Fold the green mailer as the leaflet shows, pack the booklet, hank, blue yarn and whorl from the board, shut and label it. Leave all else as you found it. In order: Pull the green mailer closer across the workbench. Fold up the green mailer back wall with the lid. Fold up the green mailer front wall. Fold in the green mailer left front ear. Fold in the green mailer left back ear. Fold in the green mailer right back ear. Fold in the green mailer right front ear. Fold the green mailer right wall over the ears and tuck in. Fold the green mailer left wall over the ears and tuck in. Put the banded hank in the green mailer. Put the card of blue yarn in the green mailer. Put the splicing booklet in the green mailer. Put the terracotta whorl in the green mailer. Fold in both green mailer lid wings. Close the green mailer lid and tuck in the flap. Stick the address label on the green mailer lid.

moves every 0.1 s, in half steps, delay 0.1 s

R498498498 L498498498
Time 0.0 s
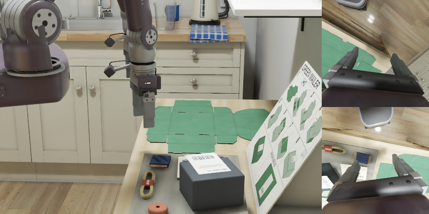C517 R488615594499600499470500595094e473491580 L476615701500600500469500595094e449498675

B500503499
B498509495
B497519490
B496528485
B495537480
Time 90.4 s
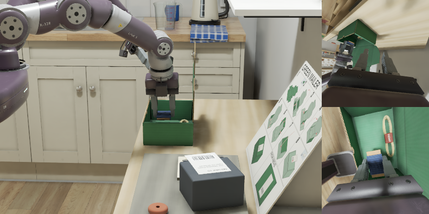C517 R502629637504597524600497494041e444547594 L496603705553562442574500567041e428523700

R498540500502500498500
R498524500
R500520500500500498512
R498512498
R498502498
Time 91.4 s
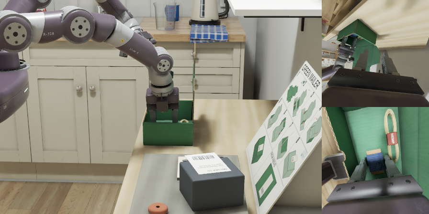C517 R502630637506597525600496494053e443544593 L496603705553562441574500567041e428523700

R491398487
R495436491
R496478496
hold
hold
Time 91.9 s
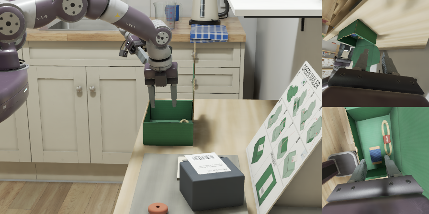C517 R502616635505597525600496494053e441535591 L496603705553562442574500567041e428523700

R494480459500500500460
R491464419500500500460
R491466401493500493460
R493478397483502486483
R497484397477504484500
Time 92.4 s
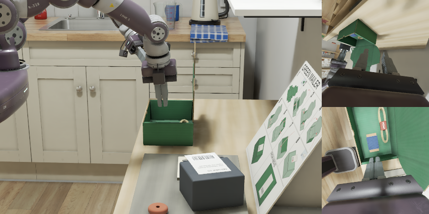C517 R501610619509597522599492494000e439525584 L496603705553562441574500567041e428523700

R503488398477504484500
R519496399481502484500
R535502405488502483500
R552508412492502483500
R562512419493502483500
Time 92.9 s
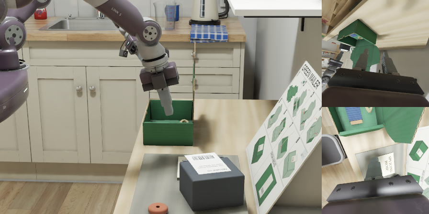C517 R507609593525596507597475493000e435517575 L496603705553561441574500567041e428523700

R565514424495502484500
R567512424495500484500
R567512422496500482500
R563512427495502484500
R536508455497502490500
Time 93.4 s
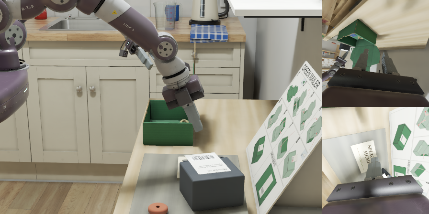C517 R527614571540592503592460493000e444528564 L496603705553562442574500567041e428523700

R512500483
R500496496
R498498498500500498500
hold
hold
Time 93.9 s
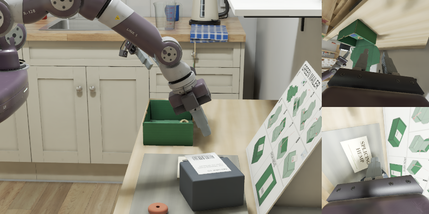C517 R529614569542591502591458493000e445528563 L496603705553561442574500567041e428523700

hold
hold
R518536502
R538576501
R546594500
R542590500
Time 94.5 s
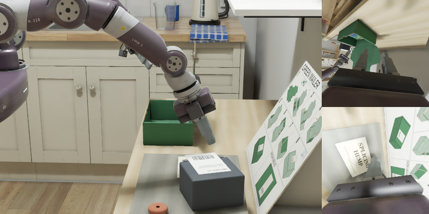C517 R535625569541591502591459493000e451544563 L496603705553562442574500567041e428523700

R522566500
R504540500
R498518500
hold
hold
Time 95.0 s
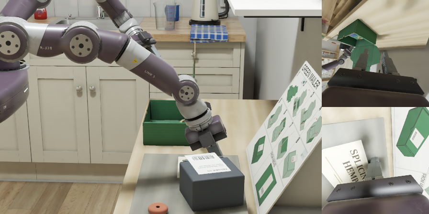C517 R540638570542591502591458493000e454555563 L496603705553561442574500567041e428523700

hold
R490500499
R478496500
R456494500500500496500
R440494500501500490500
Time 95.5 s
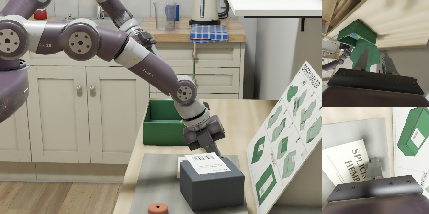C517 R537638570543590502590458493000e452548564 L496603705553562442574500567041e428523700

R431494504503500488500
R433496504503498490500
R436498502503498490500
R436498502503500490500
R434498502501500490500
